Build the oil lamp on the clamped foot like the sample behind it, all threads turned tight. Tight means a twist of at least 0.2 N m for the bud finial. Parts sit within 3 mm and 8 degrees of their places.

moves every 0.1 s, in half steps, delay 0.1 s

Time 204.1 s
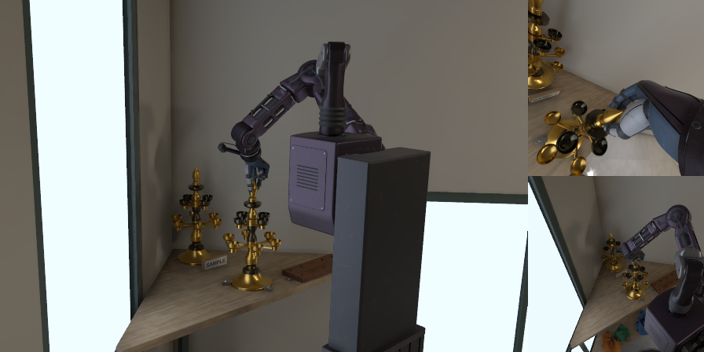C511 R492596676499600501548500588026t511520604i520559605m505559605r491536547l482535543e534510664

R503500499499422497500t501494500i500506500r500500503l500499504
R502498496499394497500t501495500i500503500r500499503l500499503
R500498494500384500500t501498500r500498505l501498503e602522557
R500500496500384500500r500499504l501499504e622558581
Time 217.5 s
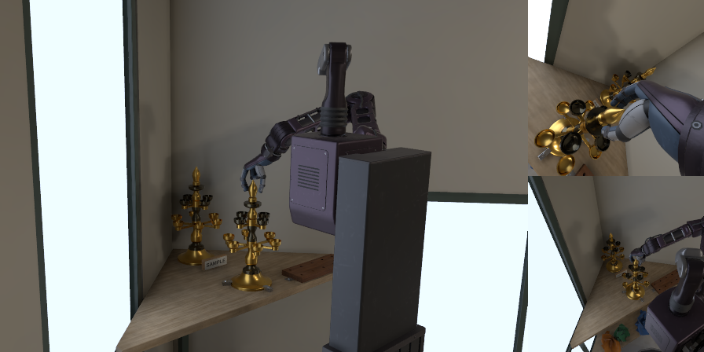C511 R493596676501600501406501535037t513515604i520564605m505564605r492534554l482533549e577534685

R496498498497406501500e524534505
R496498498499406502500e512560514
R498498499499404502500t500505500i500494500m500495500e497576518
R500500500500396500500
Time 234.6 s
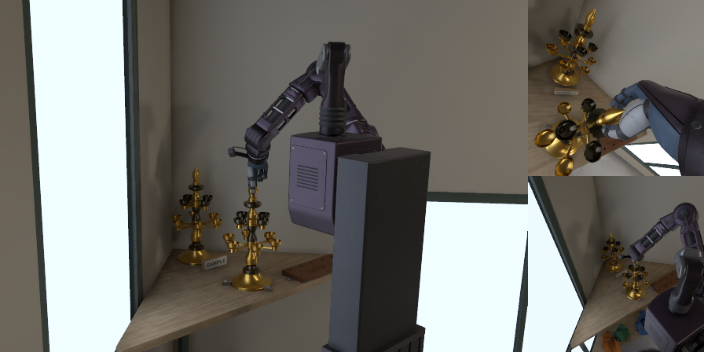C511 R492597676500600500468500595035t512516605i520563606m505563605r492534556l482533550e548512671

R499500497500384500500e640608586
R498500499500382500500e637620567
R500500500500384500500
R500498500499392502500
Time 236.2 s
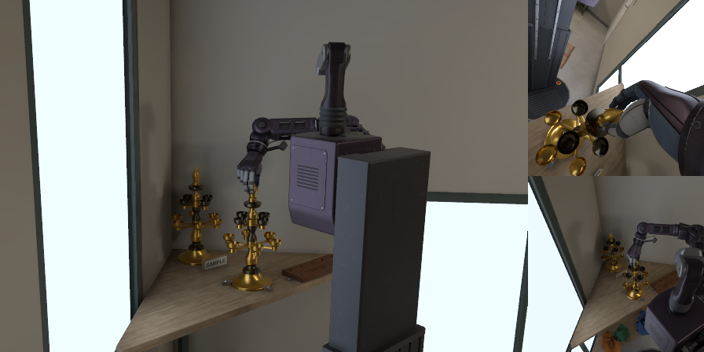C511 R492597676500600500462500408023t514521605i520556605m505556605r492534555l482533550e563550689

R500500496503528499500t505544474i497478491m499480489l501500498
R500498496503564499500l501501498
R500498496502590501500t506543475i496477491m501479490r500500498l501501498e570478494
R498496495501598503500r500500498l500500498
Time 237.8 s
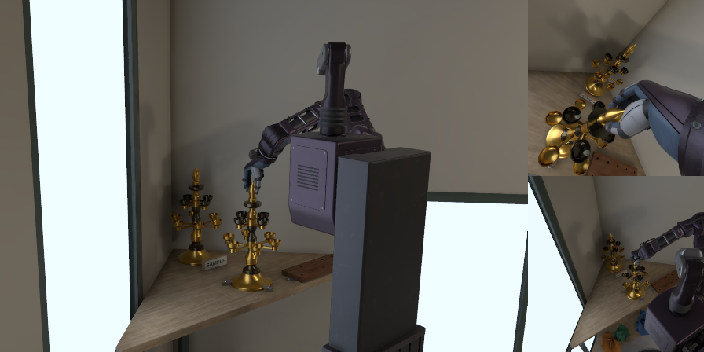C511 R492597676500600500457500590020t510523604i521555605m504556605r491536547l482535543e558526682

R501496498500600500500t506534484i497483494m500482492e391414425
R503496499500600500500e396426416
R503496499500600500500e404446417
R503496499502600501500t506534484e417472433
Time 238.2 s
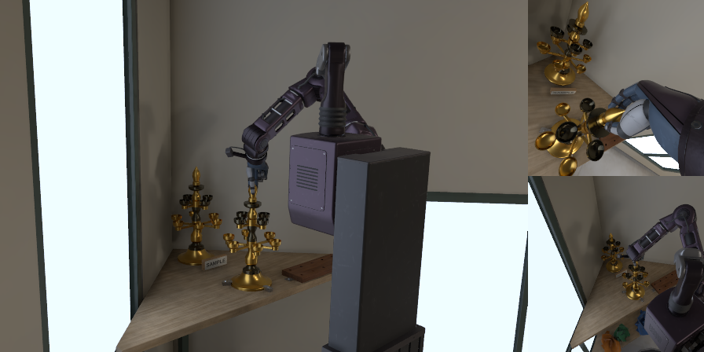C511 R492597676500600500523500597020t511523604i521555605m504556605r491536547l482535543e538511667

R502496496502574501500
R502496496500538500500t507533485
hold
Rt509531486i496485494m500483492
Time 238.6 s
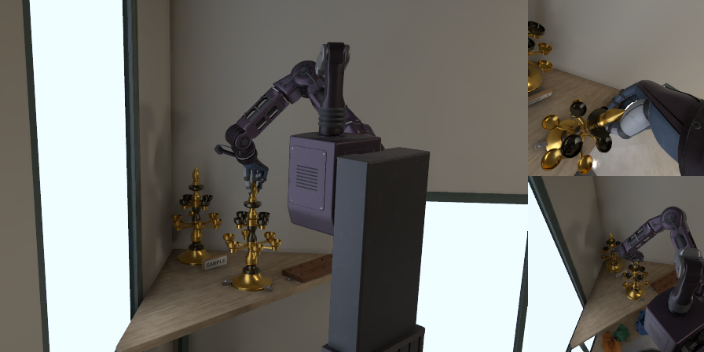C511 R492597676500600500554500584020t510523604i521554605m504556605r491536547l482535543e531511662

Rt509531487m500484493
R503496497500496500500t506522493i497490497m500489496
R503496497500486500500t501507498i500496499m500497499
R502496496500474500500t499499500i501501500m500501500
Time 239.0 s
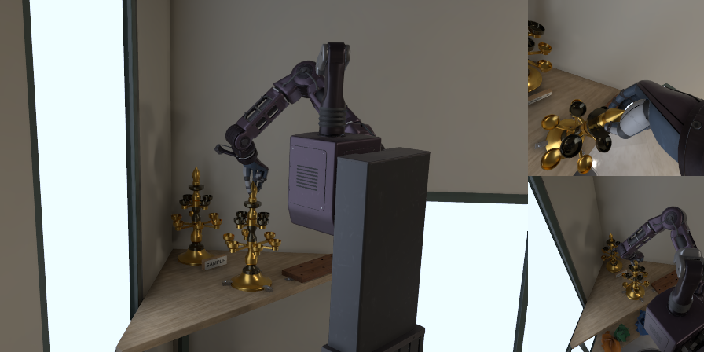C511 R492597676500600500551500586021t511522605i521555605m504556605r491536547l482535543e532511662

R502496496500466500500t499497500i501503500m500504500
R502498496500458500500t499495500i500505500m500506500r500500501e523488503
R501500498500436500500t500493500i499507500m501507500l500499503
R499500497500416500500t501496500i499505500m501503500r500498505e561498530
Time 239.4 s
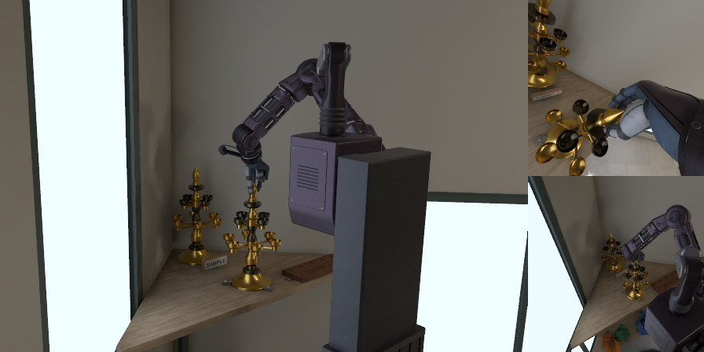C511 R492597677500600500517500599035t511515605i521562605m505563605r491536548l482534545e537509663

R500500496500404500500t502499500i499502500r500499503l501498505e584520554
R500500496500402500500r500499505l501499503e603550575
R502500496500402500500r500499504l500500502e615576582
R499500497500404500500t501508500i500493500m500493500r500499504l500500502e620594576
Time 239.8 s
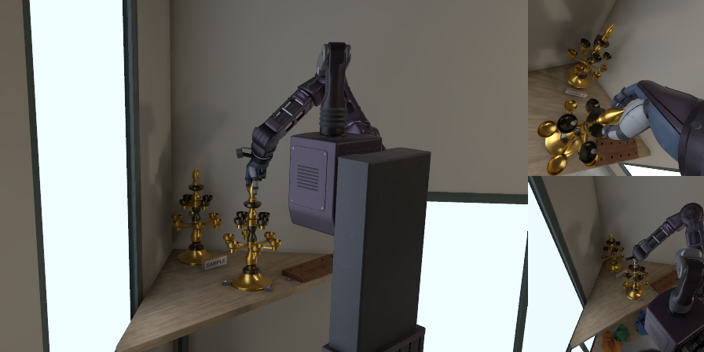C511 R492597676500600500460500592035t512515605i520563605m505563605r491534553l482533548e555517676

R499498497500402500500t501507499i499497499m500497499e616600559
R499500497500410500500t502522494i499489497m500490496r500500499l501500500e597584538
R500498500502442501500t500504500i500495500m500499500r500500501l501500501
R498498499t499504499i500499500m500498500
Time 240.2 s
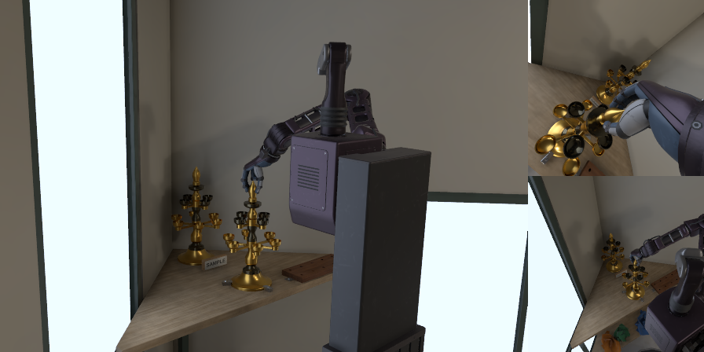C511 R492597676500600501417499556023t515523604i520558605m505558604r491534555l482533549e573532684

R497498497500496500500t499521492i498490497m500490497r500500499l500500499
R499500497498508499500t502537481i497481493m499482492l500500498
R498500499500540500500t503541476i498479492m499480490r500500497
R498500499500574500500t503541476i498478491m500479490l501500498e438478494
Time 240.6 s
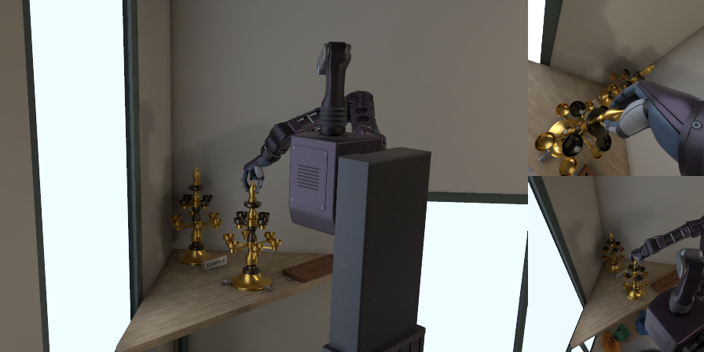C511 R492597676500600500421500561020t514525604i520556605m504557604r491534554l482533548e571532684

R498500499500594500500i497477491m501478490r500500498e413456481
R500502500500598500500i495480492m498477489r500500498l501500498e399432461
R502502501501598498500t510541475i495482492r500500498l500500498e391416440
R504500502501598498500t512539477i496483493m501478489r500500498e389416424
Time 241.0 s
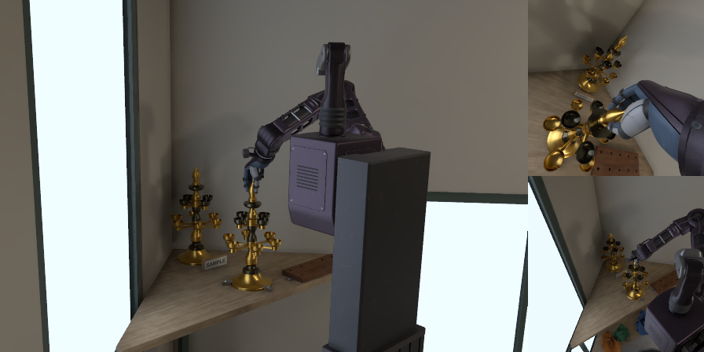C511 R491597676499600500480500598018t504525603i520553604m510557605r492533551l482533546e553520678

R504500500501598498500t514538479i497484494m495479490r500500498l500500498e394430417
R505500498501590498500t517536481i497486495m494480491r500501498e411454427
R507500499500560500500t518535483i498487496m498481492r500501498l500501498
R508500497500526500500t518534483m502482492
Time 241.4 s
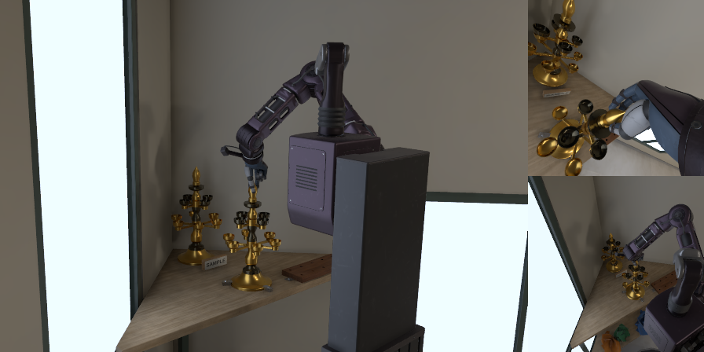C511 R491597676500600501528500596018t504525603i521553604m504557605r492534549l482533544e537510665

Rt518533483r500501499
Rt518532485m498483493r500501499l500501499
Rt517529487i496488495m499484493l500501500
R503500497500494500500t509515496i498494498m500492497
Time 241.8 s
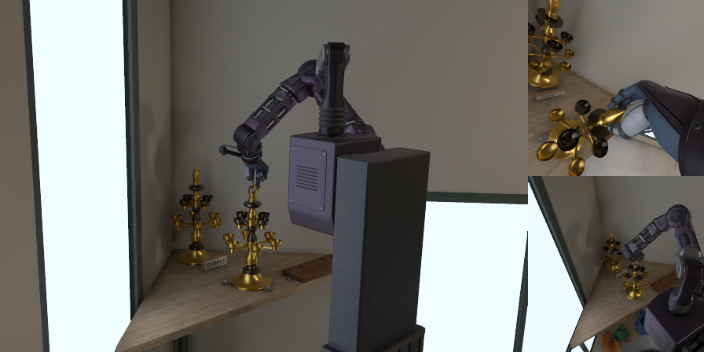C511 R492597676500600501530499595018t507524603i522553605m504557605r492535548l482535543e536510664

R503500499500480500500t499500500i500499500m501500500r500499501l500499500
R503500499498470499500t499498500i500502500m501503500l500499500e518494503
R503500497498464499500t499497499i500504500m501505500
R502502496500448500500t502492499i500509500m500509500r500500502l500500501
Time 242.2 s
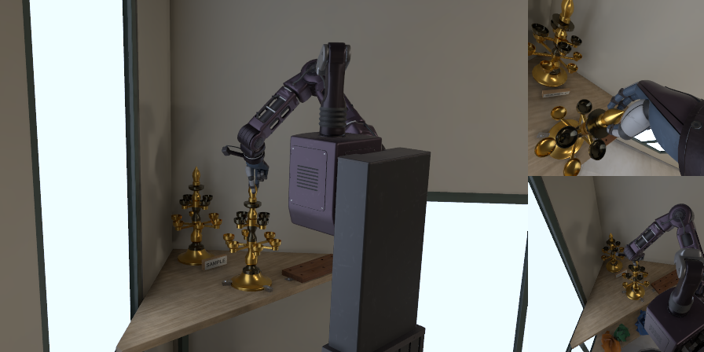C511 R492597676500600500509500600026t506521603i523557605m506561605r492534548l481534543e539509665

R501502498500422500500t505495501i498506501m500502501r500500505l501499506e570520546
R499500497498402499500t507504501i497501500m500490500r500500507l501499507e605554576
R500500496498394499500t505505501i498500500m500488500e626588589
R501498498502420501500t502506500i499500500m500494500e601582565
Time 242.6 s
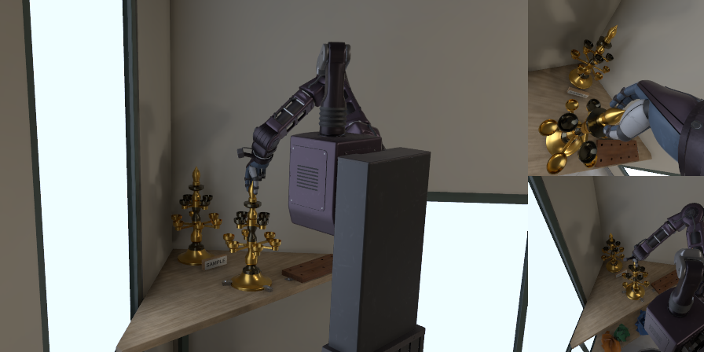C511 R492597676500600499455501589026t512520604i520561605m506558606r492534555l482533550e557518677

R501498498502460501500t501504500m500501499
R496498494502488501500t501511497i499495499m500494497r500500499
Rt502526490i498487497m499486494r500500497l500500498
R497500497500522500500t503526490i499487497m499484494
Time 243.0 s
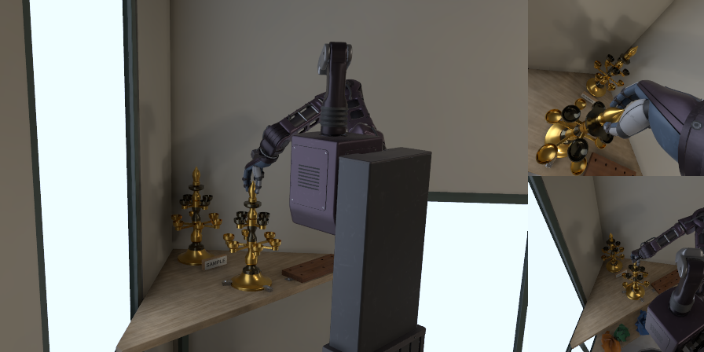C511 R492597676500600501439499580022t512523604i519558605m505557605r492534554l482533550e563524681

R498500499500558500500t504528488i499488497m499483493l501500498e446478484
R497500497500584500500t504530487i498487496m500482492r500500498l501500498e414456462
R499500497500594500500t507534483i497486495m500480490r500500498e403440442
R501500498500596500500t511537480i497484495m499477489r500500498l500500498e402440429
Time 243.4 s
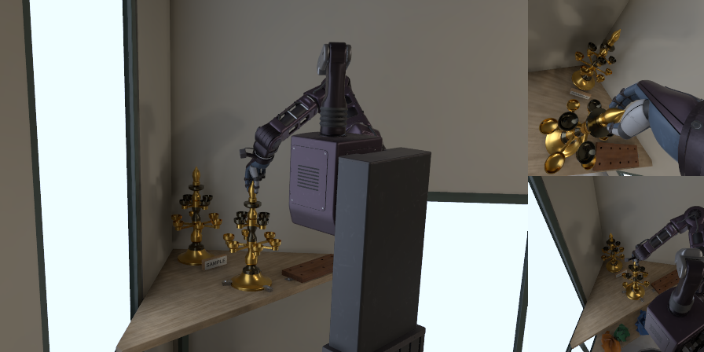C511 R492597676500600500482500598019t505525603i520556604m509557605r492534552l483533547e549517675

R501498498500596500500t515540477i498483494m495475487r500500498l500500498e407452427
R502498496501574498500t518539477m494474486r500500498e432470444
R502496496502540501500t520536479m498476487r500500498l500500498
R502496496t522532482i495487495m497477488r500501498
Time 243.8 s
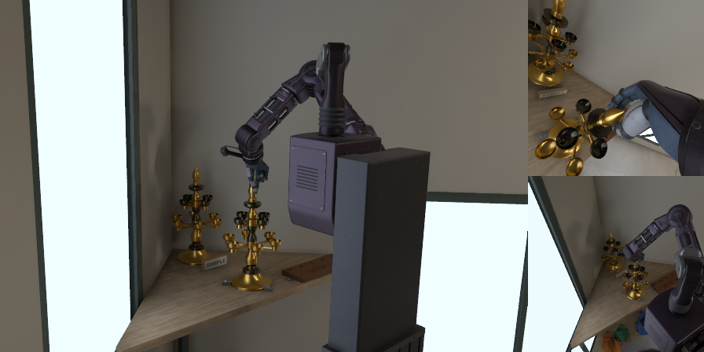C511 R492597676499600501530500595014t500528601i522553604m505556605r492534549l482533545e536510664

R502496496500502500500t524529485i495489496m499479489l500501499
Rt524527487i496490496m499482491l500501499
Rt522524489m501489495r499501499
Rt513517494i498490497m501502501
